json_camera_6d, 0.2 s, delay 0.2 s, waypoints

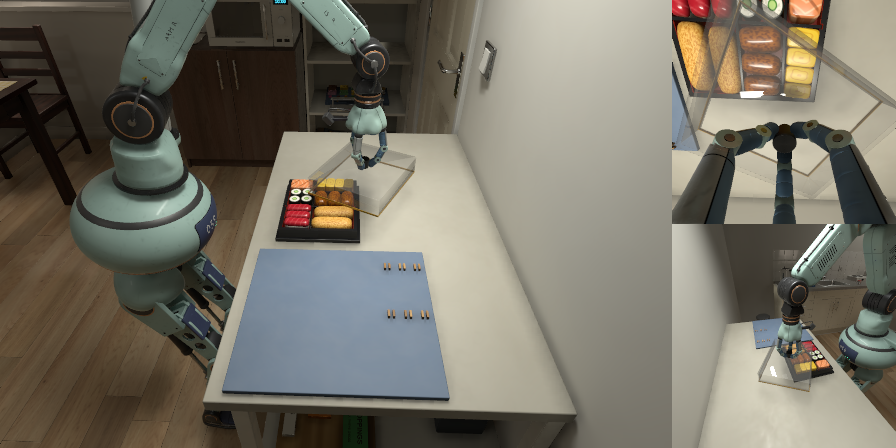R 71 -156 1038, 0 79 62, 49 -54 69, 15, tips 0 -15 147, 14 8 146, -13 8 146. Base. Camera 641, 0 -79 -62
{"arm": {"position": [0.071, -0.156, 1.038], "rotation": [-0.872, -0.303, 0.385, 0.490, -0.537, 0.687], "gripper": 0.015, "thumb": [0.000, -0.015, 0.147], "index": [0.014, 0.008, 0.146], "middle": [-0.013, 0.008, 0.146]}, "base": [0.000, 0.000, 0.000]}

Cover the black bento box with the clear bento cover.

{"arm": {"position": [-0.003, -0.134, 1.007], "rotation": [-0.992, -0.082, 0.096, 0.126, -0.609, 0.783], "gripper": 0.002, "thumb": [0.000, 0.006, 0.135], "index": [-0.010, -0.007, 0.129], "middle": [0.012, -0.008, 0.128]}, "base": [0.000, 0.000, 0.000]}
